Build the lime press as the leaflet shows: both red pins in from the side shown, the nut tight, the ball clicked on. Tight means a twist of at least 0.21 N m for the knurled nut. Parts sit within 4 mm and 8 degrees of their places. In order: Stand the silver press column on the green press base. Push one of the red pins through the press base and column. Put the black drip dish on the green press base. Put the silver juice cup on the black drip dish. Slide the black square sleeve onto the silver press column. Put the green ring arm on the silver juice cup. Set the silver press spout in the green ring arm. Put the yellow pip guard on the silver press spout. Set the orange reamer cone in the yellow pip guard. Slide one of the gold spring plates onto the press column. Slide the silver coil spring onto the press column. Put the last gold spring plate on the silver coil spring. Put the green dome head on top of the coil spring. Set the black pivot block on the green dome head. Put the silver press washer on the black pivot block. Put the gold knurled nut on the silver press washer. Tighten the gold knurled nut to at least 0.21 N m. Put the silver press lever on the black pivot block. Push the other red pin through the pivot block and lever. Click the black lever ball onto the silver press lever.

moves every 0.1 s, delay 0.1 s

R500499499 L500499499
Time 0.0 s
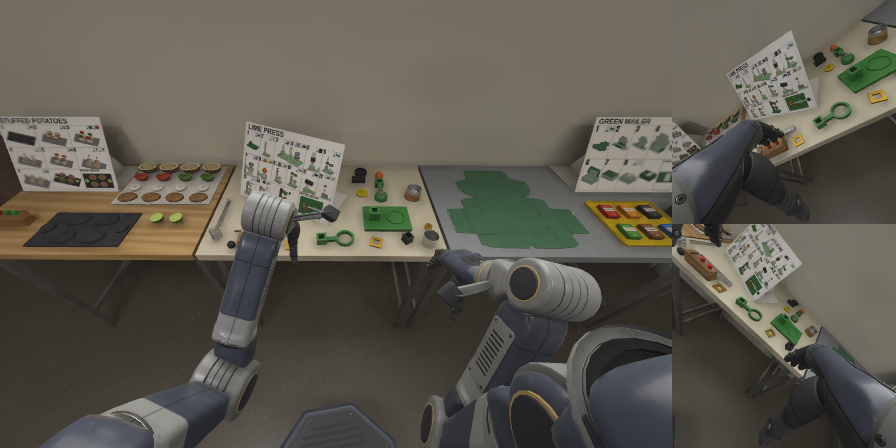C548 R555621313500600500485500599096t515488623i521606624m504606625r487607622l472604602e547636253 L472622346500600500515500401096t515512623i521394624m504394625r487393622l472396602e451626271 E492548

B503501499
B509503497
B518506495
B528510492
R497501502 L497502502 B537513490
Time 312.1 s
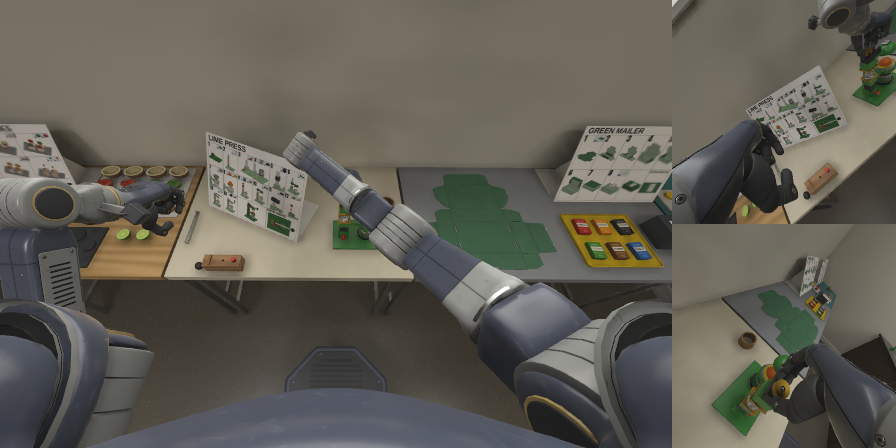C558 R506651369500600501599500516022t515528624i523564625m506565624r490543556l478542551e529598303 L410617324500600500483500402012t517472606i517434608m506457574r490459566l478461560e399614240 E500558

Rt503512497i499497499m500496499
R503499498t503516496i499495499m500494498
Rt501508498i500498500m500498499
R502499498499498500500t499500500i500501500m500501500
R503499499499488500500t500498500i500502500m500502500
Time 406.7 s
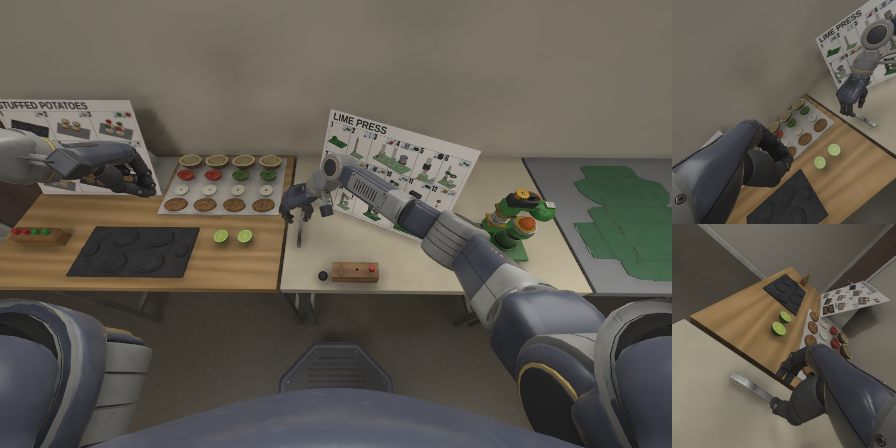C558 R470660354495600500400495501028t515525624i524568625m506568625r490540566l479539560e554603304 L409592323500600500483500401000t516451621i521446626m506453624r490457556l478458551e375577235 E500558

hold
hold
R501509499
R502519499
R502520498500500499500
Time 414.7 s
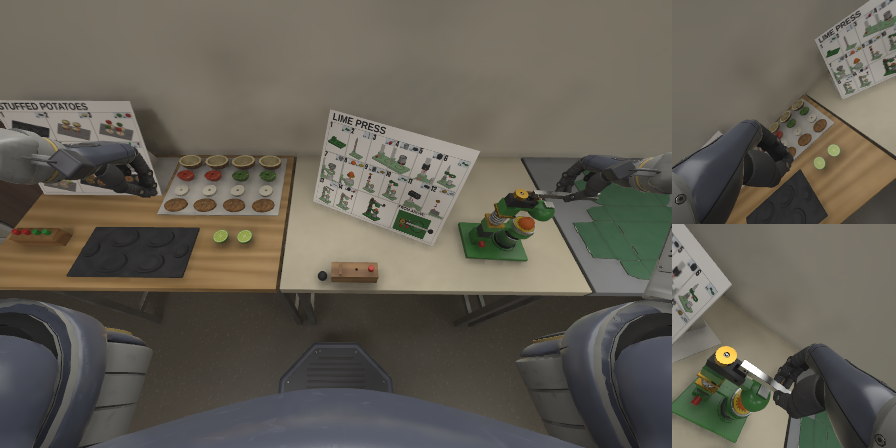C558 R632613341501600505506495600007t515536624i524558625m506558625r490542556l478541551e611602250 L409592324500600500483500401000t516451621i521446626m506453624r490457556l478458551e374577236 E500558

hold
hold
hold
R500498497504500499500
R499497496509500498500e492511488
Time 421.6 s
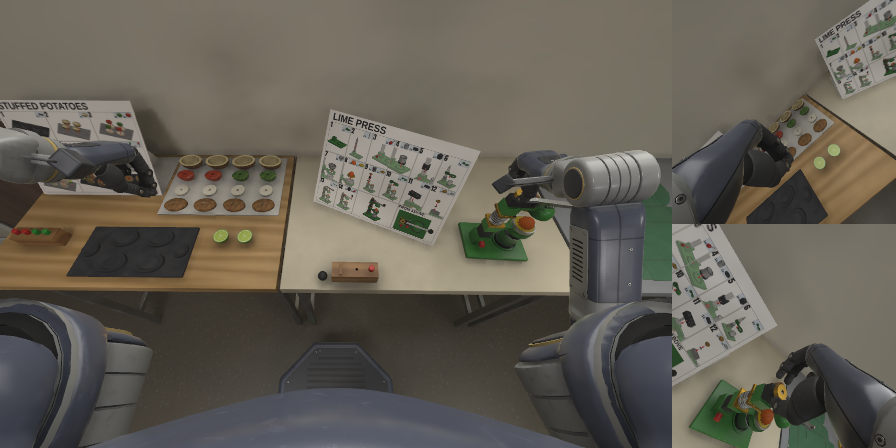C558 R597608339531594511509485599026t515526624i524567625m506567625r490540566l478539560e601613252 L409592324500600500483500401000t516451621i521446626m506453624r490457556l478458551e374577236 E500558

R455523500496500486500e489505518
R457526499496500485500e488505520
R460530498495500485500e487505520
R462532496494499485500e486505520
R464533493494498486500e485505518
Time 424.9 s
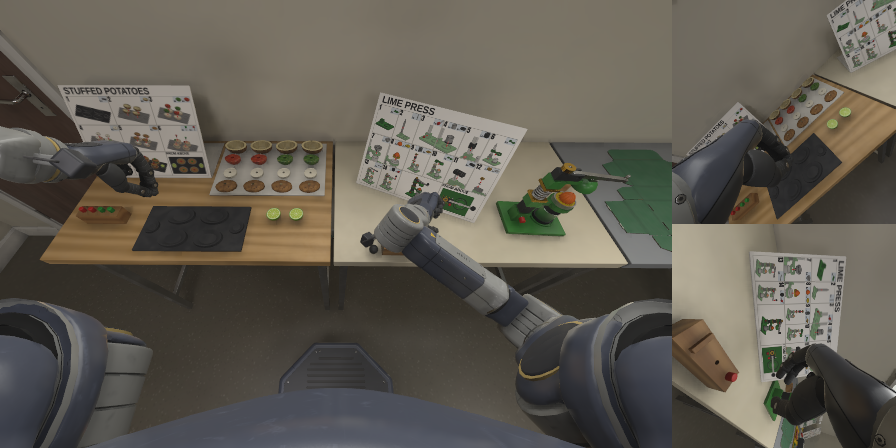C558 R561637335570571499502500600026t515526624i524567625m506567625r490540566l478539560e587618268 L409592324500600499483499401000t516451621i521446626m506453624r490457556l478458551e373577236 E500558

hold
hold
hold
R502500500
hold
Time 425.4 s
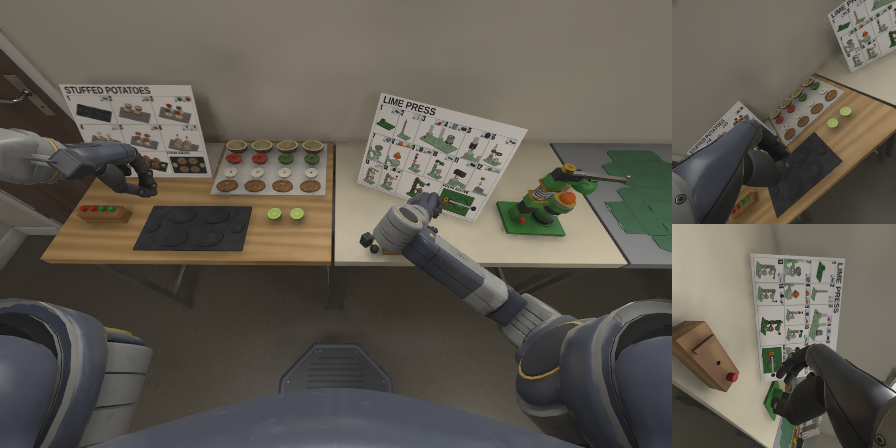C558 R561636335571571499502500600026t515526624i524567625m506567625r490540566l478539560e587619268 L409592324500600500483500401000t516451621i521446626m506453624r490457556l478458551e374577236 E500558

Rt500499501i499502501
Rt500491502i499511503m500493496
Rt500477502i497524502m499481478
Rt501469499i495530498m500479463
R501500499t501471497i495526496m501488460
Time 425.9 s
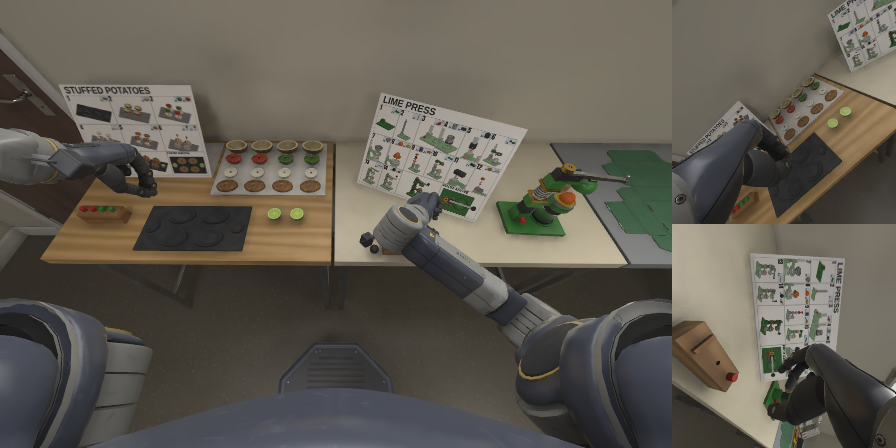C558 R561636335571571499502500600042t515511627i522585628m504552611r490540566l478539560e587619269 L409592323500600500483500401000t516451621i521446626m506453624r490457556l478458551e374577236 E500558

Ri494515496m501495473
Rm500499488
Rm500499495
hold
hold
hold
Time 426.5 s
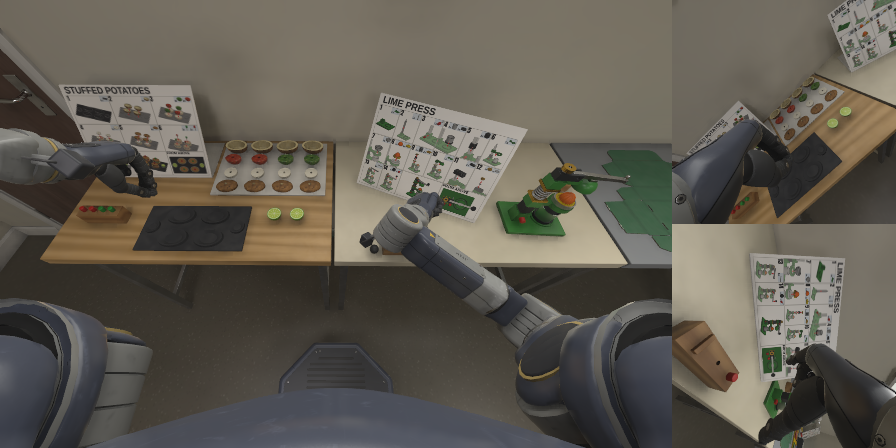C558 R561636335571571499502500600070t516488623i515603625m506544575r490540566l478539560e587619268 L409592323500600500483500401000t516451621i521446626m506453624r490457556l478458551e374577236 E500558

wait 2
R501513499t500507501i500497501
R501526499t500516501i500488501
R501530500
R501525500t499512500i500490499
R501515499t499513500i500491499
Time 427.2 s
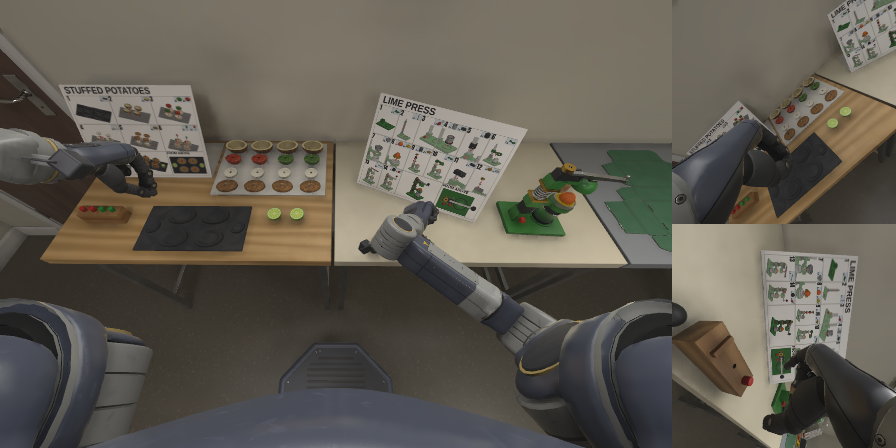C558 R561646336571571499502500600049t516503624i515591626m506544575r490540566l478539560e587620265 L409592324500600500483500401000t516451621i521446626m506453624r490457556l478458551e374577236 E500558

Rt500514500i500489500
R500500499t500513500i500487500
Rt500510500i500488500
Rt500500499i500498500
Rt501507499i501492499m500500498r500500498l500501499
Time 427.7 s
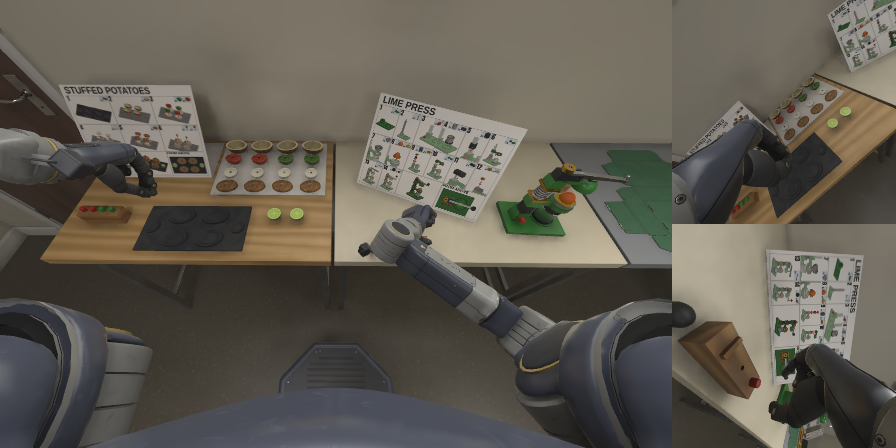C558 R561649336571571499502500600023t515521624i515574625m506544574r490540566l478539560e587621264 L409592324500600500483500401000t516451621i521446626m506453624r490457556l478458551e374577236 E500558

Rt500502500i500496500m501500500r500500501l501500500
Rr500500501
R501500499t500503500i500496500r500500501
R500508499t501512497i501488497m500500497r500500497l500500498
R499518499500499500500t500500501i500501500m499500500r500500499l500501500
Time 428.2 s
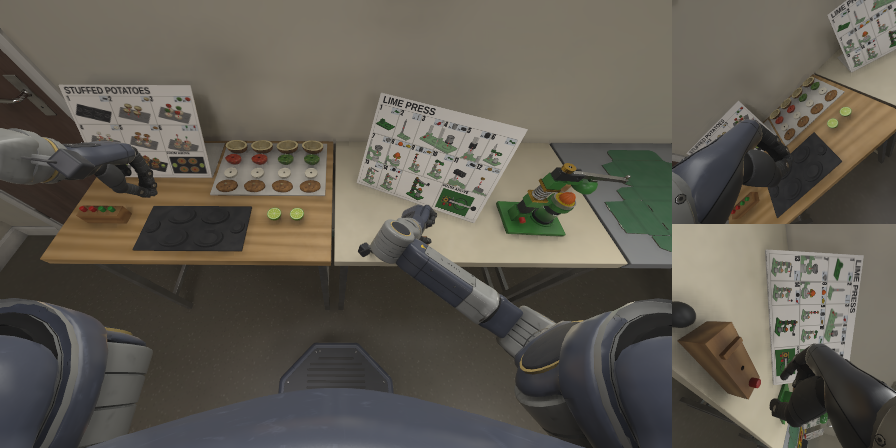C558 R561649336571571499502500600016t515524624i516568625m507544574r490540566l479539560e587621263 L409592324500600500483500401000t516451621i521446626m506453624r490457556l478458551e374577236 E500558

R499520499t499496501r500500501
R500516499l500500501
R500513499r500500501
R500512499
R501508499i499500500
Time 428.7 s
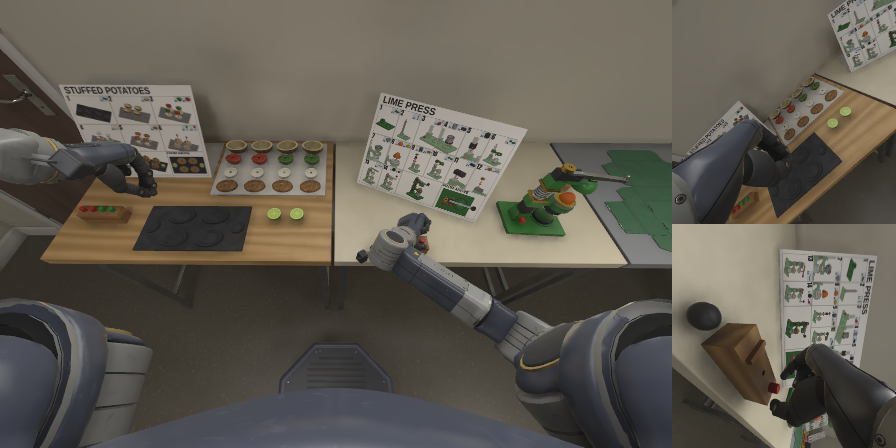C558 R560659336571571499501500600019t515523625i516570625m506544574r490540566l479539560e586622262 L409592324500600500483500401000t516451621i521446626m506453624r490457556l478458551e374577236 E500558

hold
hold
Rt500503500i500498500
Rt500506500i500495500
hold
Rt500505500i500495500
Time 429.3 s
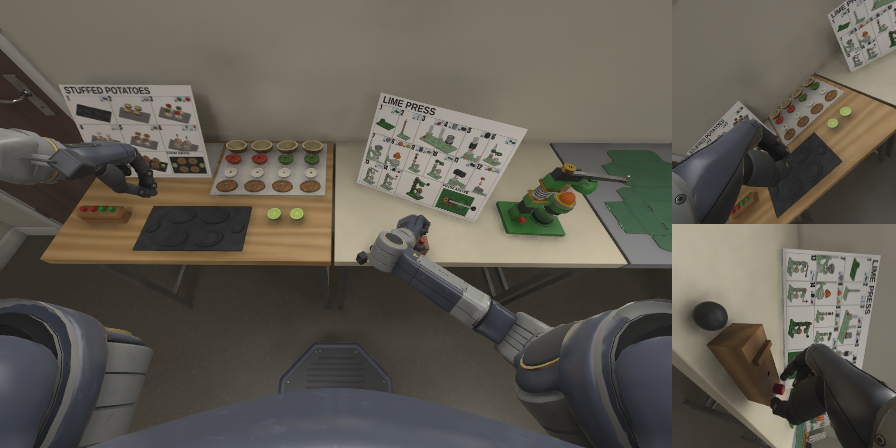C558 R560660336571571499501500600014t515527625i515568625m506543574r490540566l479539559e586622261 L409592324500600500483500401000t516451621i521446626m506453624r490457556l478458551e374577236 E500558

Rt500505500i500495500
Ri500495500
Rt500505500i500495500
Rt500505500i500495500
Rt500505500i501494500
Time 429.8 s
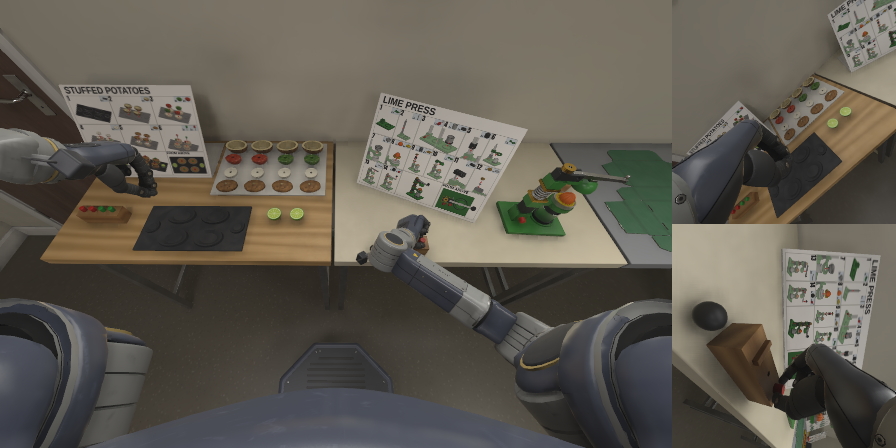C558 R560660336571571500501500600004t515533625i515561626m506544574r490540566l479539559e586622261 L409592324500600500483500401000t516451621i521446626m506453624r490457556l478458551e374577236 E500558

Rt501506498i501493498r500500499
Rt502514495i503485494m500500497r500500497l500500498
Rt503522491i504479490l501500497
Ri503480491m500500497r500500497
Rt502522491i503479491m500500497r500500497l501501497
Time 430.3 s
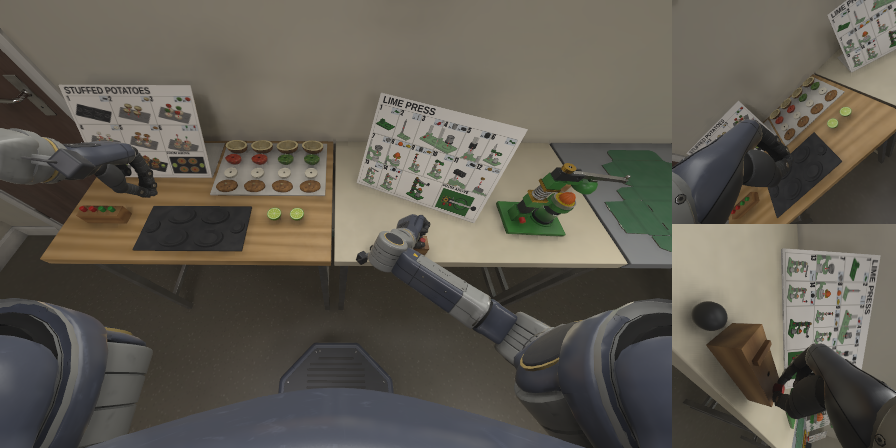C558 R560660336571571500501500600001t515535624i517558625m506544572r490540564l479539557e586622261 L409592324500600500483500401000t516451621i521446626m506453624r490457556l478458551e374577236 E500558

Ri504479492m500500497r500500497
Rm500500497r500500497l500500498
Rt503521492m500500497r500500497l500500498
hold
R501495499i503478491m500500497r500501497l500501498e502498504
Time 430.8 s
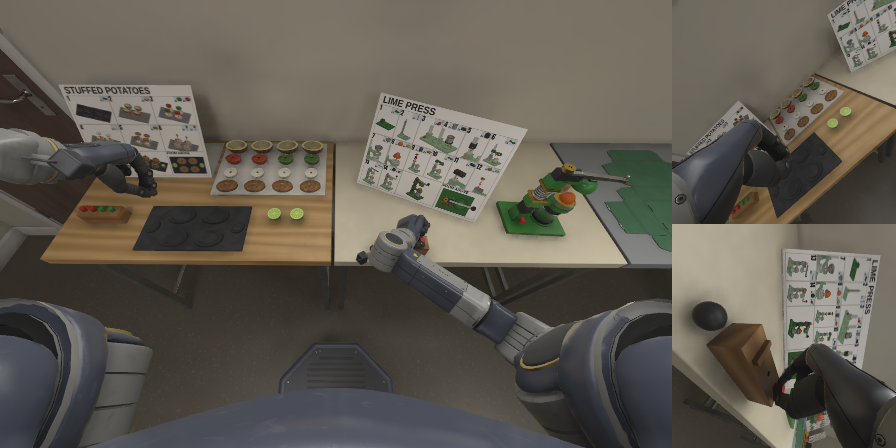C558 R560660336571571500501500600001t515535624i516559626m506544567r490540559l479540554e586622261 L409592324500600500483500401000t516451621i521446626m506453624r490457556l478458551e374577236 E500558

R501488499
R501484499m500500497l500501498
R500484499r499501499
R500484499
R501484499m500501499r499502499l500501499
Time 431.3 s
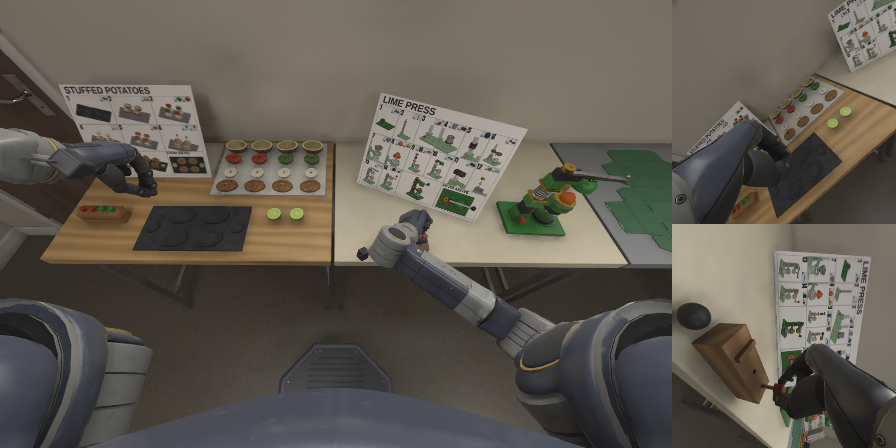C558 R560653336571571500501500600001t515535624i516559626m506544564r490541557l478541551e587621263 L409592324500600500483500401000t516451621i521446626m506453624r490457556l478458551e374577236 E500558

R502484499
R504484498500501501500
R511484496503503503500
R521483494506506506500
R529480492508509508500
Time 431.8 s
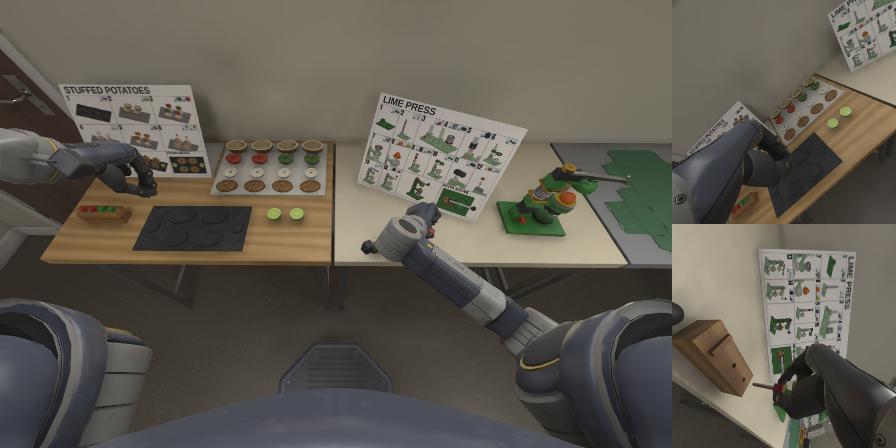C558 R563645335568573500504497600002t515535624i516559626m506545563r490543556l478542550e588620262 L409592323500600500483500401000t516451621i521446626m506453624r490457556l478458551e374577236 E500558

R534479491510510509500e516495475
R536479492511510510500e516494473
R536480493510511511500e511495473
R534481495510511510500
R534482496511511510500
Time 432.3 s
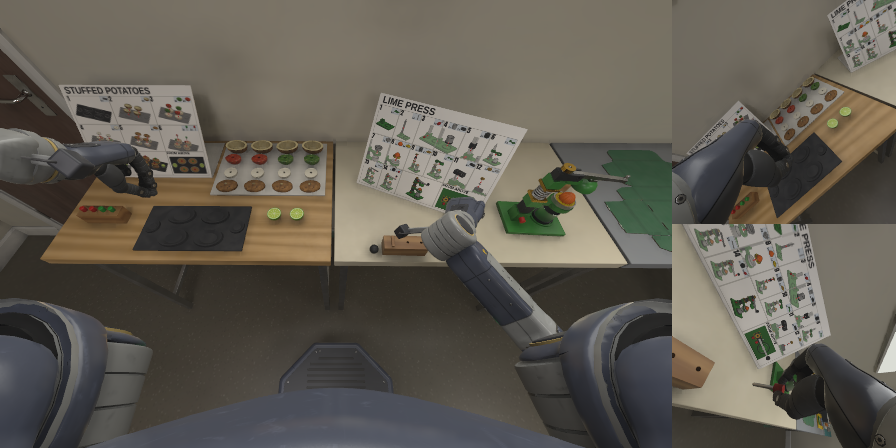C558 R581634331553585502525481595002t515535624i516559626m506545563r490543556l478542550e595618249 L409592324500600500483500401000t516451621i521446626m506453624r490457556l478458551e374577236 E500558

R534483497511511510500
R533484497511511510500
R531485498511511510500
R530486499511511510500
R530488501511510510500
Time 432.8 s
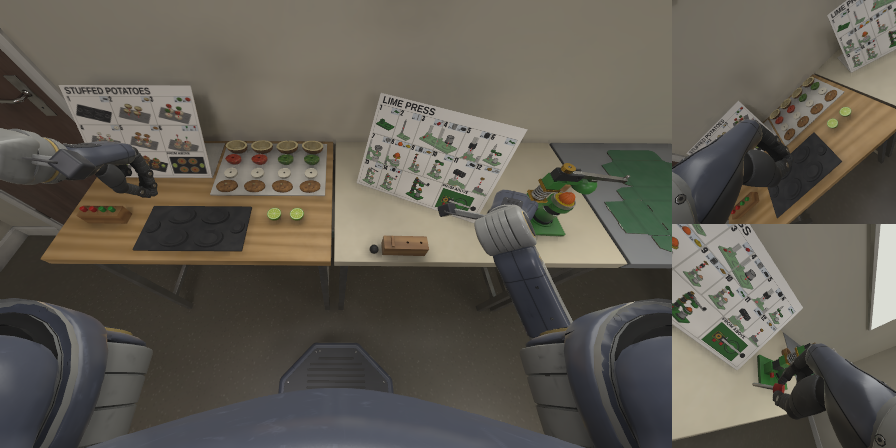C558 R598626331537592511549470582002t515535624i516559626m506545563r490543556l478542550e595618238 L409592324500600500483500401000t516451621i521446626m506453624r490457556l478458551e374577236 E500558

R531489501511511510500e498501495
R530490501510511510500
R528490502511511510500
R528492502511511509500
R527493503511511509500
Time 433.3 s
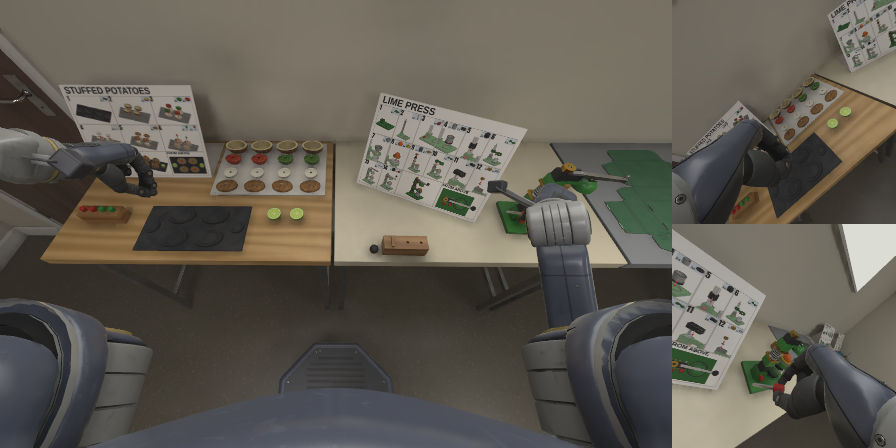C558 R613620333523594524570467563002t515535624i516559626m506545563r490543556l478542550e593619235 L409592324500600500483500401000t516451621i521446626m506453624r490457556l478458551e374577236 E500558

R527494504511511510500
R526495504511511510500e503499504
R526495504511511509500e504498504
R526496504511511509500
R525498505511511510500
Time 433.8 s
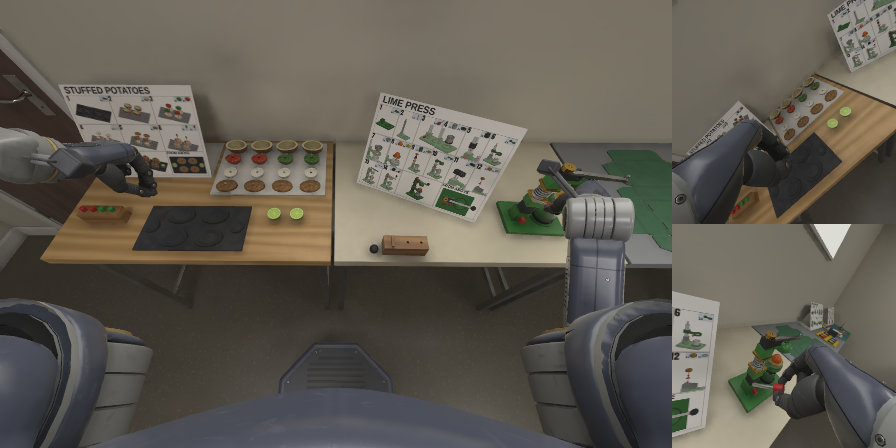C558 R627617336512591539587471541002t515535624i516559626m506545563r490543556l478542550e593619237 L409592324500600500483500401000t516451621i521446626m506453624r490457556l478458551e374577236 E500558

R525499505511511510500
R524500505511511509500
R525501504511512509500
R524502505511511509500e503498506
R524502505511511509500
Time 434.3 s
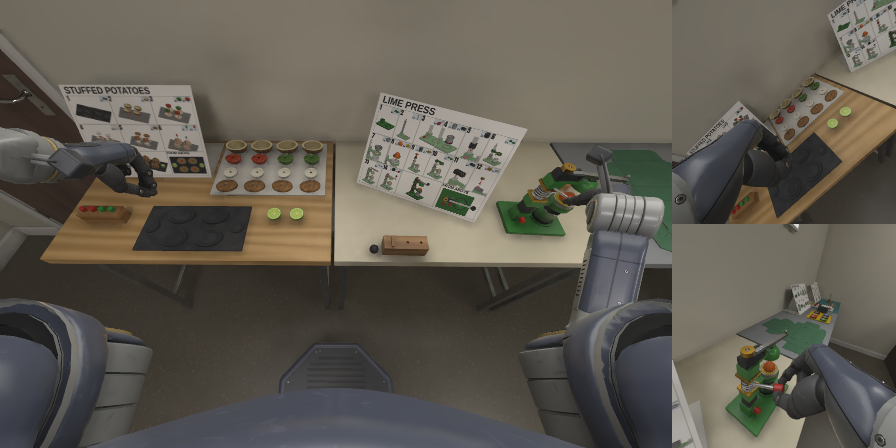C558 R641617340506583556597483516002t515535624i516559626m506545563r490543556l478542550e593620241 L409592324500600500483500401000t516451621i521446626m506453624r490457556l478458551e374577236 E500558

R524503505511511509500
R523504505511511509500
R519504504509509507500
R514503502507507505500
R508501501504504503500
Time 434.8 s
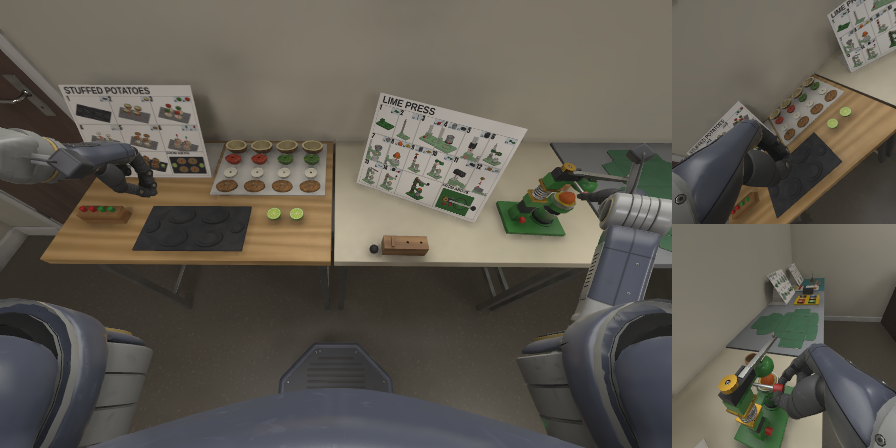C558 R652619344505572569600498496002t515535624i516559626m506545563r490543556l478542550e594619245 L409592324500600500483500401000t516451621i521446626m506453624r490457556l478458551e374577236 E500558

hold
hold
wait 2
R500500499
R500500499500501500500
R500499500500502500500
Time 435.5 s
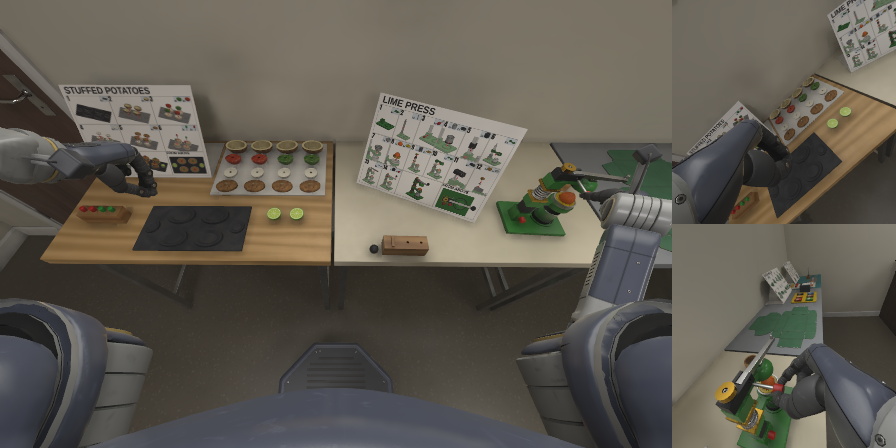C558 R654619344505571570600499493002t515535624i516559626m506545563r490543556l478542550e594619245 L409592324500600500483500401000t516451621i521446626m506453624r490457556l478458551e374577236 E500558

R500499501500503500500
R500499501500504500500
R500499500500504500500
hold
hold
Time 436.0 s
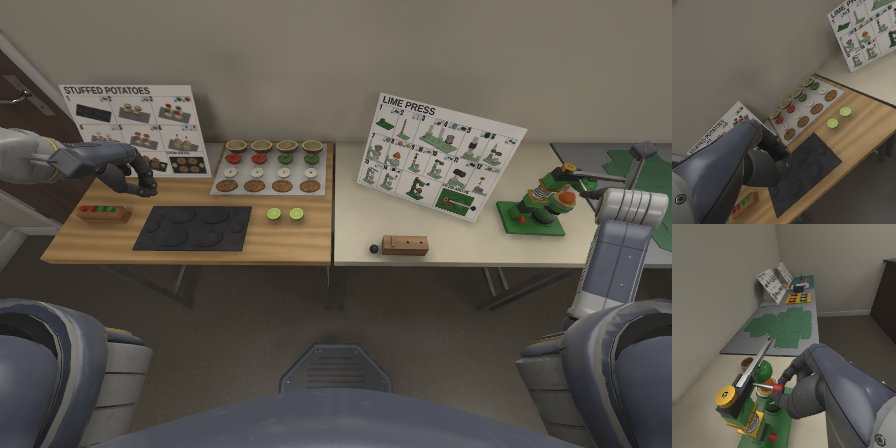C558 R654619345509571570599499487002t515535624i516559626m506545563r490543556l478542550e594619247 L409592324500600500483500401000t516451621i521446626m506453624r490457556l478458551e374577236 E500558

hold
hold
hold
R499500499
Rt504521493
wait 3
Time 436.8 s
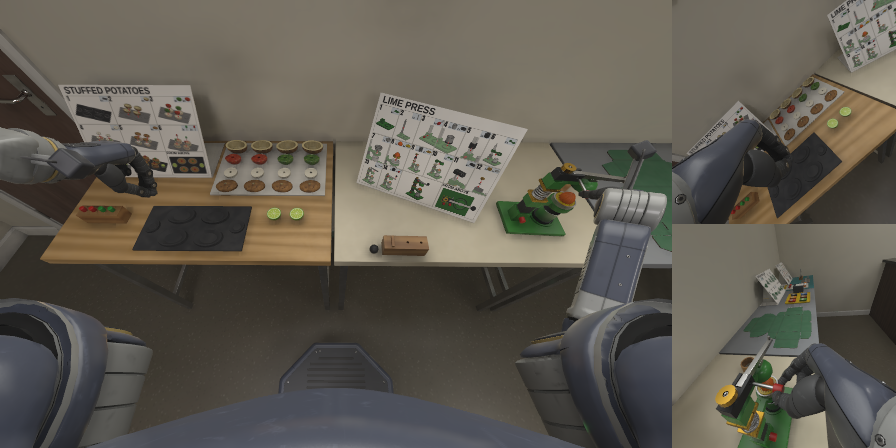C558 R654619345509571570599499487002t516535625i516559626m506545563r490543556l478542550e594619247 L409592324500600500483500401000t516451621i521446626m506453624r490457556l478458551e374577236 E500558

R501499500498499500500
R501498501
R501498503499500501500
R501499503e506495502
R500499503
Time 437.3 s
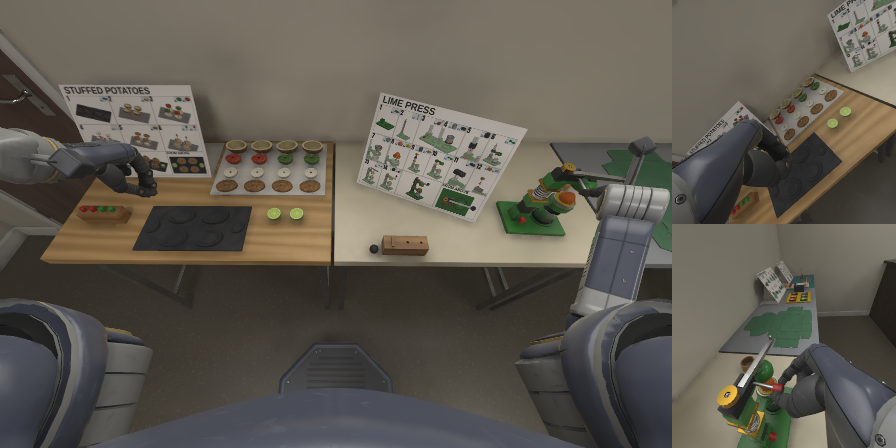C558 R654619346508572568599500488002t516535625i516559626m506545563r490543556l478542550e595618248 L409592324500600500483500401000t516451621i521446626m506453624r490457556l478458551e374577236 E500558

R500500503
hold
hold
hold
R500499501
R500499503
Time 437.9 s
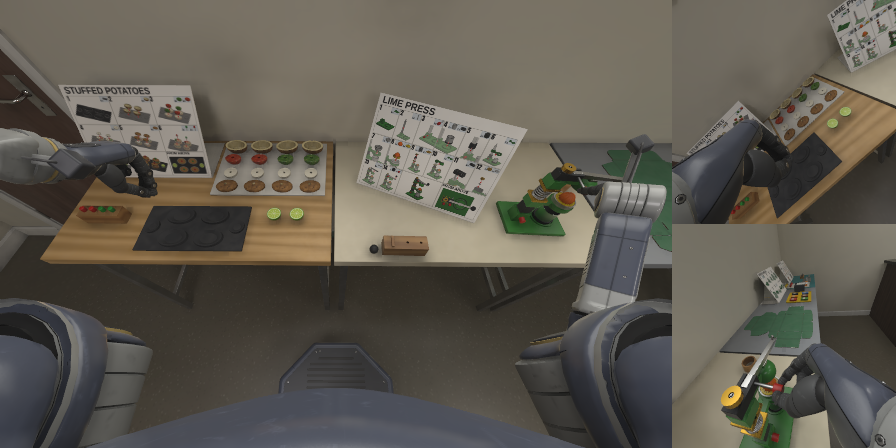C558 R654619347508572568599500488002t516535625i516559626m506545563r490543556l478542550e597617249 L409592324500600500483500401000t516451621i521446626m506453624r490457556l478458551e374577236 E500558

R501499504
R501499503
R500499502
hold
hold
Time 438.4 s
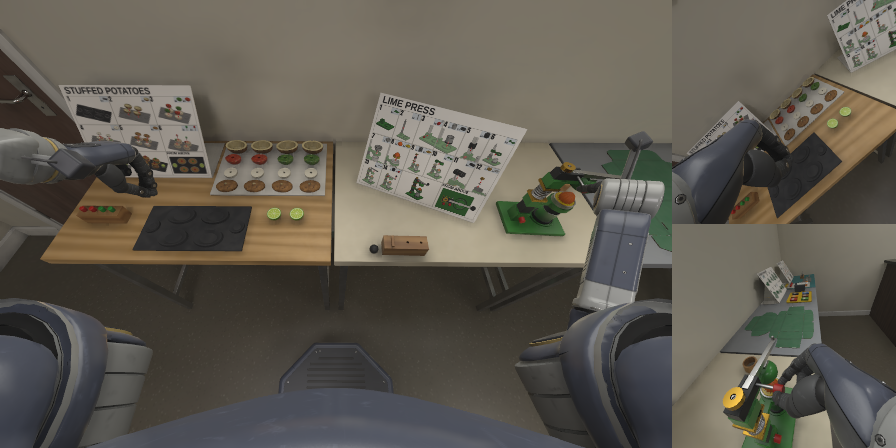C558 R654619349508572568599500488002t515535625i516559626m506545563r490543556l478542550e598616251 L409592324500600500483500401000t516451621i521446626m506453624r490457556l478458551e374577236 E500558

R499500496
R499500491
R499500488
R499499488
R499499492
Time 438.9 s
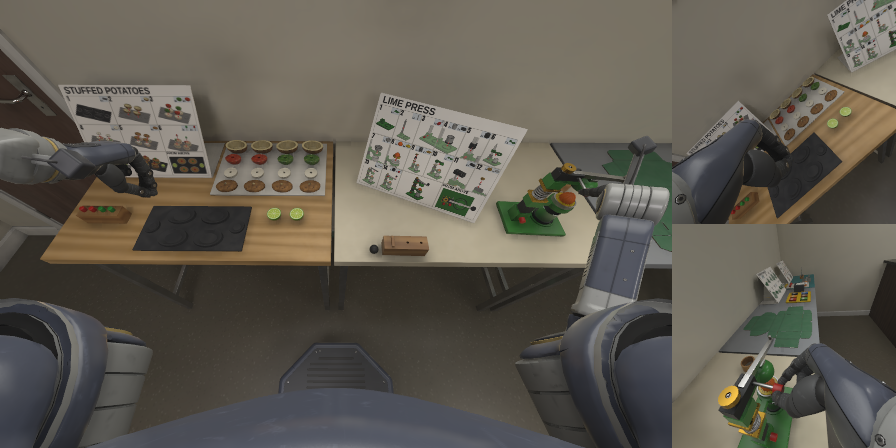C558 R654619345508572568599500488002t516535625i516559626m506545563r490543556l478542550e596617248 L409592324500600500483500401000t516451621i521446626m506453624r490457556l478458551e374577236 E500558

hold
R500500499
hold
hold
R501500500500497500500
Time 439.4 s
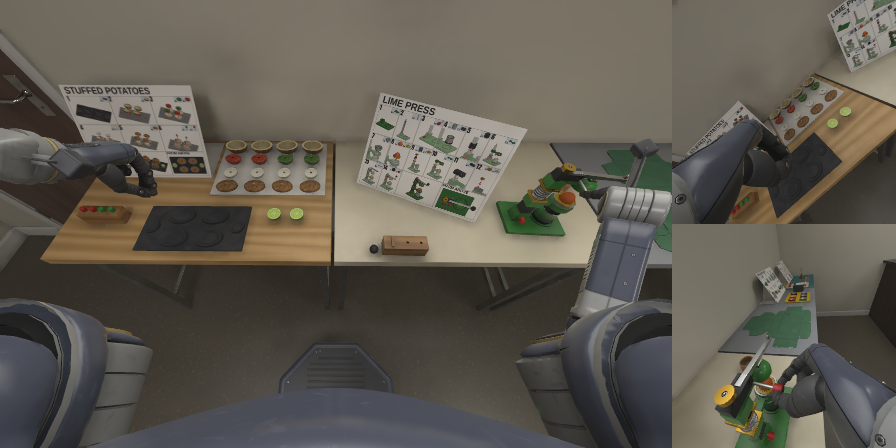C558 R654619344508572568599500488002t516535625i516559626m506545563r490543556l478542550e595618247 L409592324500600500483500401000t516451621i521446626m506453624r490457556l478458551e374577236 E500558

R502500500500495499500
Rt502521492
R501499499500499500500
hold
hold
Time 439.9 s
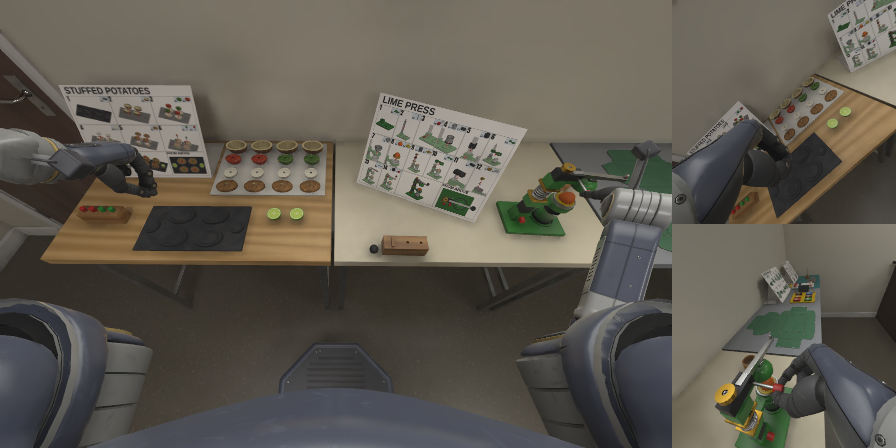C558 R654619345506573569600499493002t516535625i516559626m506545563r490543556l478542550e596618247 L409592324500600500483500401000t516451621i521446626m506453624r490457556l478458551e374577236 E500558

R499499501501500500500
R499499502
R500500503
R500499503
R500499503
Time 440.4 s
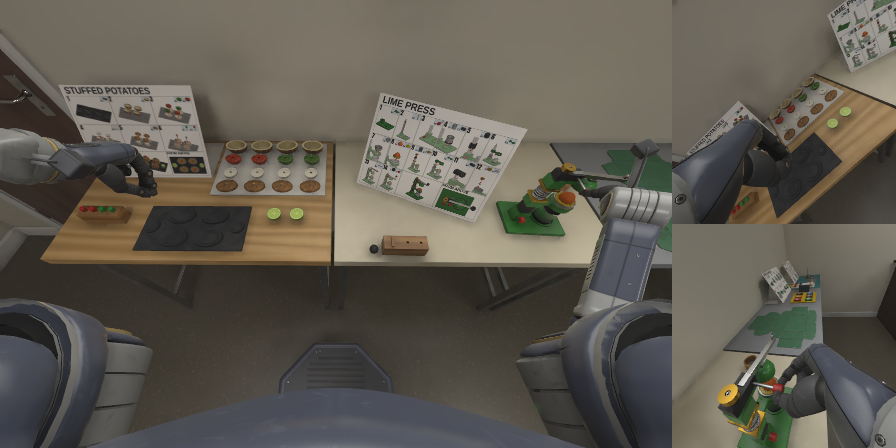C558 R654619346505572569600499493002t516535625i516559626m506545563r490543556l478542550e596618247 L409592324500600500483500401000t516451621i521446626m506453624r490457556l478458551e374577236 E500558

R500500503
hold
hold
R500499499
hold
hold
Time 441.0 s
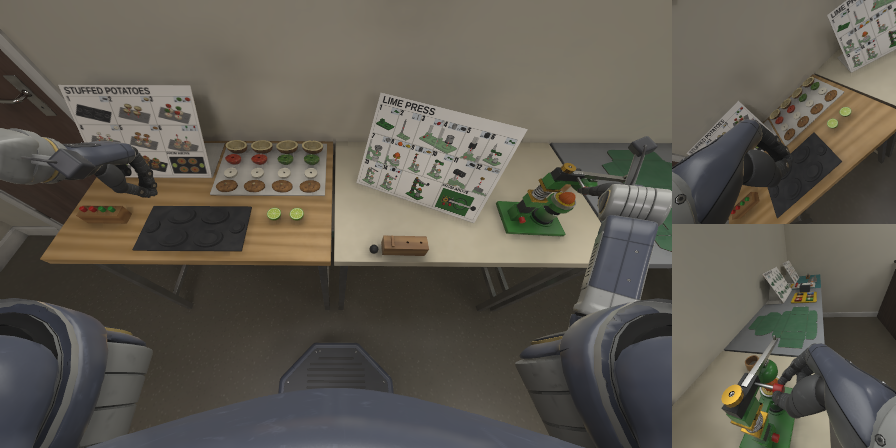C558 R654619348506572569600499493002t516535625i516559626m506545563r490543556l478542550e596617248 L409592324500600500483500401000t516451621i521446626m506453624r490457556l478458551e374577236 E500558

R500500501
R500499503e504497501
R500499504e505496502
R500499503
R500499502
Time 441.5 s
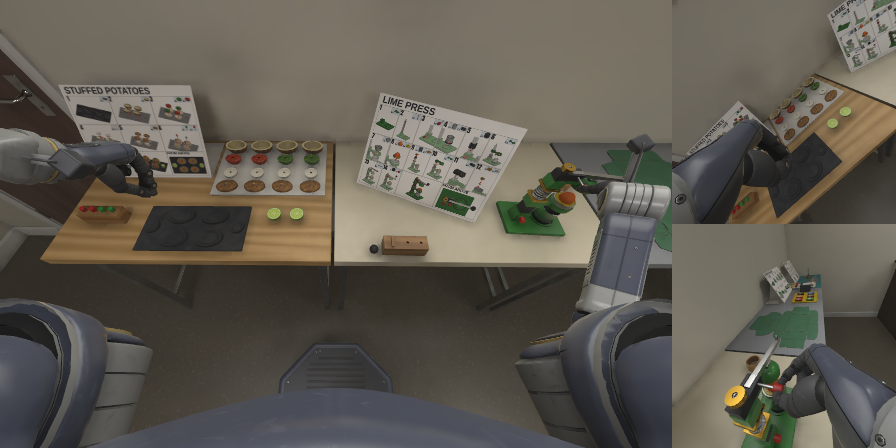C558 R654619349505572569600499493002t516535625i516559626m506545563r490543556l478542550e598616249 L409592324500600500483500401000t516451621i521446626m506453624r490457556l478458551e374577236 E500558

hold
hold
hold
R500500502
R501500507
R501499509
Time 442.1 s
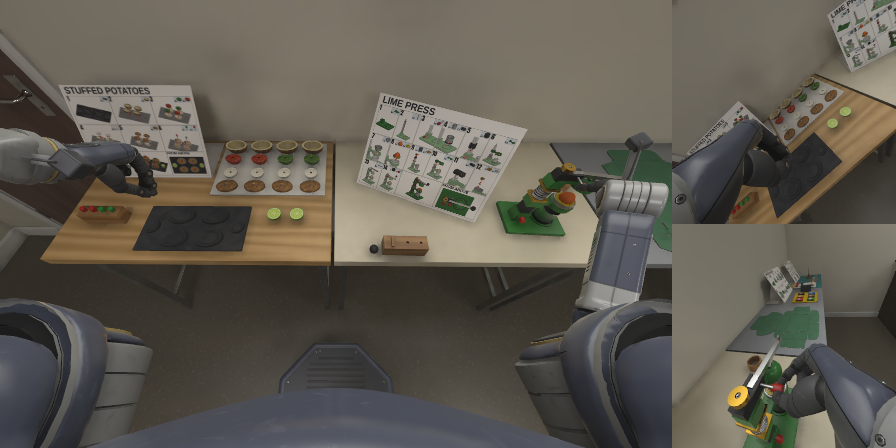C558 R654619351505572569600500493002t516535625i516559626m506545563r490543556l478542550e598616250 L409592324500600500483500401000t516451621i521446626m506453624r490457556l478458551e374577236 E500558

R500499509
R501499508
R501499507
R500499506
R500499505
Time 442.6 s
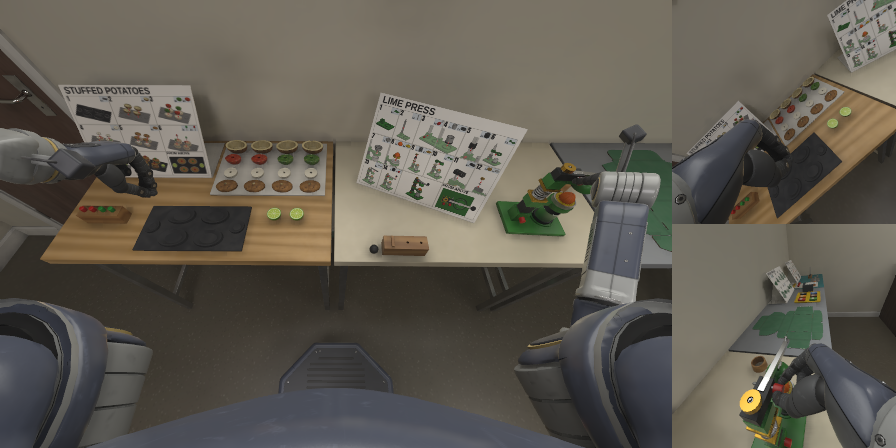C558 R655619356505572569600500493002t516535625i516559626m506545563r490543556l478542550e600614254 L409592324500600500483500401000t516451621i521446626m506453624r490457556l478458551e374577236 E500558

R500499503
hold
hold
R500500500t502511496i502489496
Rt501500500i500499500
Rt500499500i500501500
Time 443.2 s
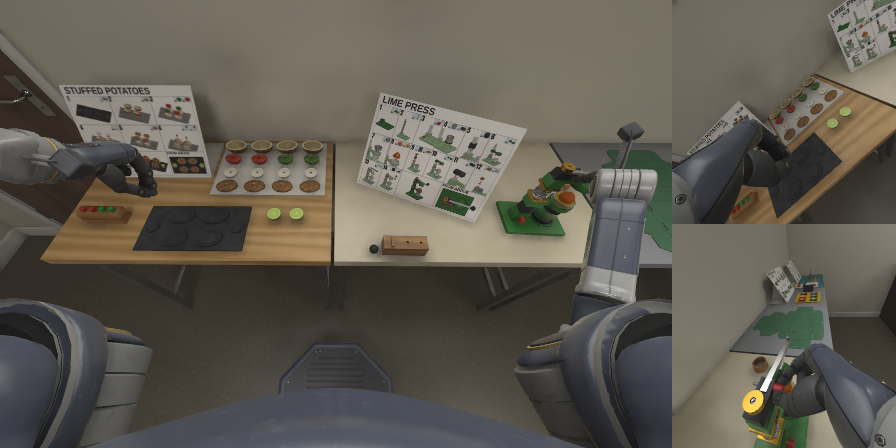C558 R655619357506572569600499493002t515535625i516559626m506545563r490543556l478542550e600613255 L409592324500600500483500401000t516451621i521446626m506453624r490457556l478458551e374577236 E500558

Rt500498500i499503500
Rt500497500i499504500
Rt500492500i499508500m500500502r500499502l500499501
Rt501490500m500501504r501497503l501498505
Rt501491499m500499504r500498506l500498504
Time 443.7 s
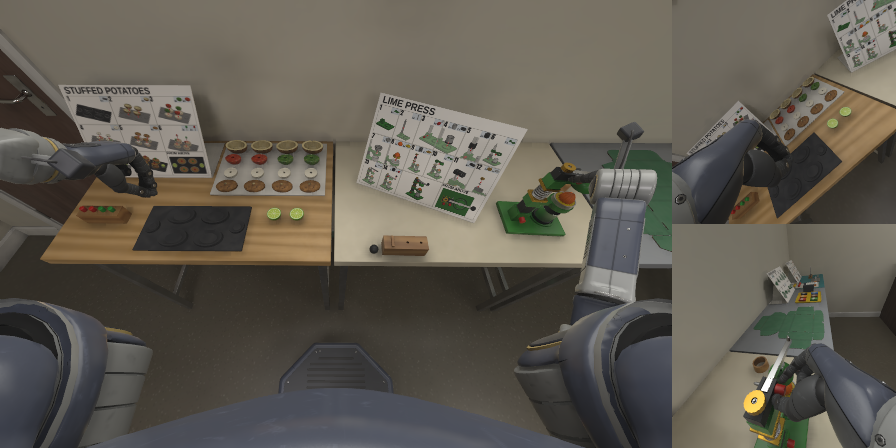C558 R655619357505572569600499493012t514529625i515566626m506545564r490542557l478541551e600613255 L409592324500600500483500401000t516451621i521446626m506453624r490457556l478458551e374577236 E500558

Rm500498507r500499504l501498506
Rm500499506
Rm500501504r500500502l501499504
Ri500499499m500500502r500500502
Rt501501501m500500502r500500502
Rr500500502
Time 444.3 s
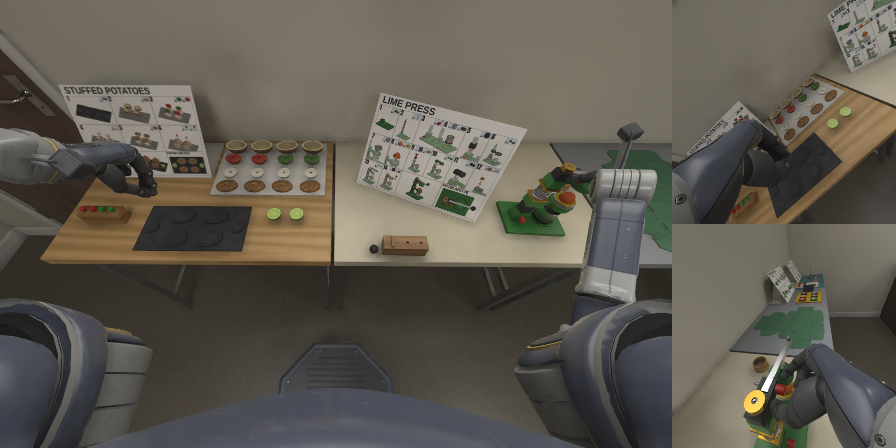C558 R655619357505572569600499493019t515522624i515568625m506544572r490540563l479539559e600613255 L409592324500600500483500401000t516451621i521446626m506453624r490457556l478458551e374577236 E500558

Rt501502501m500500502r500500502
R500495495r500500502 L506503499t503480489i499516493m499509494r500500501l500500501
R499487487t501502500 L516510500501500500500t501500498i501502497m500494499r500502503l500500503
R499482482t500502500e503499490 L527518501t500523503i502489500m501482502r500502506l501502507
R499481481 L537524501502500499500t501526503i502479500m501477502r500502509l501502504
R499486486t499501500 L542527502t499530505m501481503l500501503
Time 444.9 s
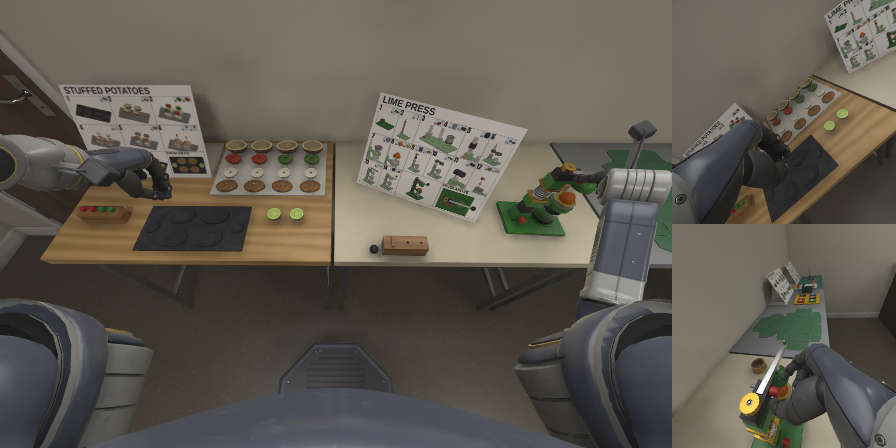C558 R655615353506572569600499493017t516524625i515568625m506544574r490540566l479539559e601613252 L416596324500600500483500401000t516452620i522444625m505449622r490459559l478459554e375579238 E500558

R499493493 L543527503502499500500i501488500m500486500l500500502e504513521
L543527503502499500500e505513525
L543528503502498499500t500503500m500495500e509516529
L544528503501498499500l500500501
L544527502501498499500
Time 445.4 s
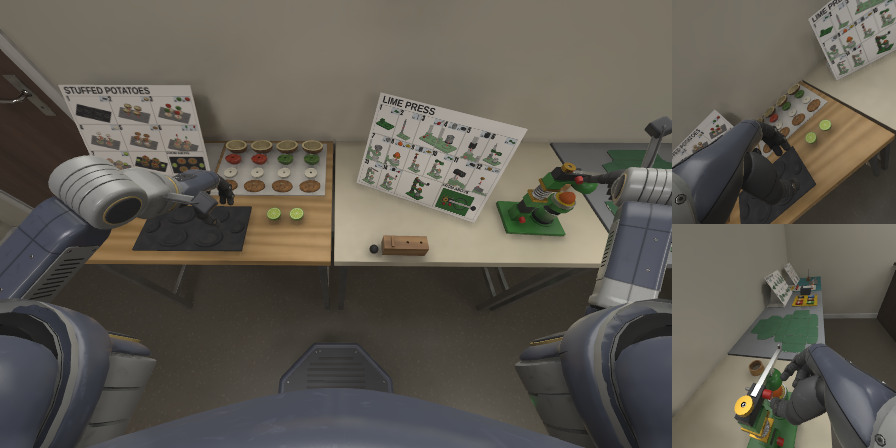C558 R654611349505572569600499493016t515525625i515568625m506544574r490540566l479539559e601613251 L439611326501600503485504401042t515481625i524425625m506424625r490460566l478460558e378588250 E500558

L543527502501497500500
L543527503501496500500
L543526503501496500500l501501501e528519538
L543526503501496500500e531518535
L543526503500495500500e536520533
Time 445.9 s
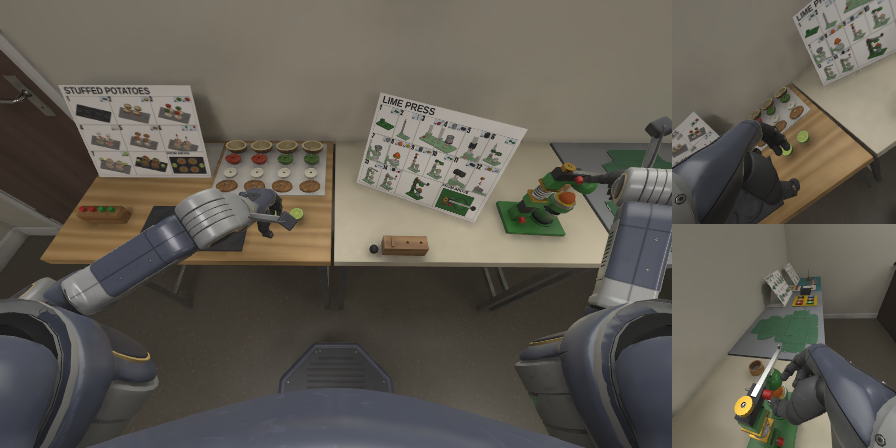C558 R654611349506572569600499493016t515525625i515568625m506544574r490540566l479539559e601613251 L463627328502600505491505401043t515482625i524424625m506424625r490460566l478460559e390599270 E500558

L544526503500495499500e541520529
L545525503500495499500e542518526
L544524503500494500500e545515524
L544524503500493500500e547512522
L545523503499493500500e548509519
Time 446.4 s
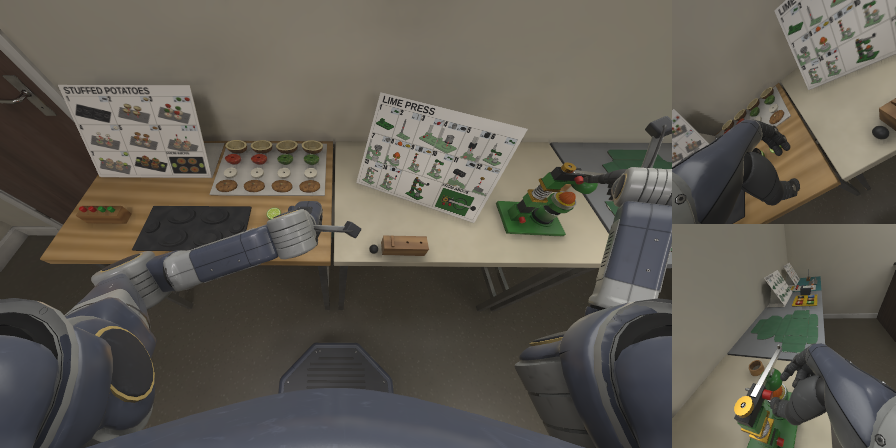C558 R654611349505572569600499493016t515525625i515568625m506544574r490540566l479539559e601613251 L487641331501600504501504400043t515482625i524424625m506424625r490460566l479461559e412609286 E500558

R499499499 L546523503499493500500e549506517
L546522503499492500500e550502515
L546520502499491500500e551499513
L546518502499491499500e552495511
L540516502499492499500e547493508
